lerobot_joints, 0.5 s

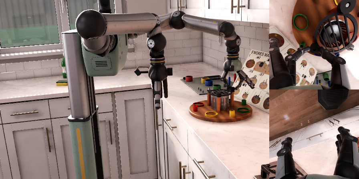R joints 156 74 -146 140 -85 16 59, 338 -359 192, 0 0 -100, 0 100 0, 126, tips 0 -75 145, 23 74 147, 0 74 147, -23 74 147. L joints 102 -7 -127 41 -72 36 126, 681 49 130, 0 1 -100, -97 23 0, 22, tips 0 21 145, 23 -99 133, 0 -18 145, -23 -99 133. Torso joints 825. Base. Camera 455 -1612 573, -16 95 -26, 99 15 -7
{"right_j1.pos": 156.5, "right_j2.pos": 74.0, "right_j3.pos": -146.1, "right_j4.pos": 140.4, "right_j5.pos": -84.5, "right_j6.pos": 16.5, "right_j7.pos": 59.1, "right_grip.pos": 100, "right_thumb_x.pos": 0.0, "right_thumb_y.pos": -75.3, "right_thumb_z.pos": 145.1, "right_index_x.pos": 23.0, "right_index_y.pos": 73.7, "right_index_z.pos": 146.7, "right_middle_x.pos": 0.0, "right_middle_y.pos": 73.7, "right_middle_z.pos": 146.7, "right_ring_x.pos": -23.0, "right_ring_y.pos": 73.7, "right_ring_z.pos": 146.7, "left_j1.pos": 101.9, "left_j2.pos": -6.6, "left_j3.pos": -127.3, "left_j4.pos": 40.8, "left_j5.pos": -72.4, "left_j6.pos": 36.0, "left_j7.pos": 125.8, "left_grip.pos": 17, "left_thumb_x.pos": 0.0, "left_thumb_y.pos": 21.2, "left_thumb_z.pos": 144.7, "left_index_x.pos": 23.0, "left_index_y.pos": -98.6, "left_index_z.pos": 132.6, "left_middle_x.pos": 0.0, "left_middle_y.pos": -18.2, "left_middle_z.pos": 145.4, "left_ring_x.pos": -23.0, "left_ring_y.pos": -98.7, "left_ring_z.pos": 132.7, "t1.pos": 824.8, "forward.pos": 0.0, "left.pos": 0.0, "turn_left.pos": 0.0}

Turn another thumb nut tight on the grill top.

{"right_j1.pos": 156.6, "right_j2.pos": 73.9, "right_j3.pos": -146.0, "right_j4.pos": 140.4, "right_j5.pos": -84.6, "right_j6.pos": 16.7, "right_j7.pos": 59.1, "right_grip.pos": 100, "right_thumb_x.pos": 0.0, "right_thumb_y.pos": -75.3, "right_thumb_z.pos": 145.1, "right_index_x.pos": 23.0, "right_index_y.pos": 73.6, "right_index_z.pos": 146.8, "right_middle_x.pos": 0.0, "right_middle_y.pos": 73.6, "right_middle_z.pos": 146.8, "right_ring_x.pos": -23.0, "right_ring_y.pos": 73.6, "right_ring_z.pos": 146.8, "left_j1.pos": 105.9, "left_j2.pos": -6.2, "left_j3.pos": -135.2, "left_j4.pos": 48.2, "left_j5.pos": -62.6, "left_j6.pos": 41.7, "left_j7.pos": 68.5, "left_grip.pos": 5, "left_thumb_x.pos": 0.0, "left_thumb_y.pos": 9.8, "left_thumb_z.pos": 140.4, "left_index_x.pos": 23.0, "left_index_y.pos": -88.9, "left_index_z.pos": 139.9, "left_middle_x.pos": 0.0, "left_middle_y.pos": -3.4, "left_middle_z.pos": 140.4, "left_ring_x.pos": -23.0, "left_ring_y.pos": -87.6, "left_ring_z.pos": 140.4, "t1.pos": 824.0, "forward.pos": 0.0, "left.pos": 0.0, "turn_left.pos": 0.0}
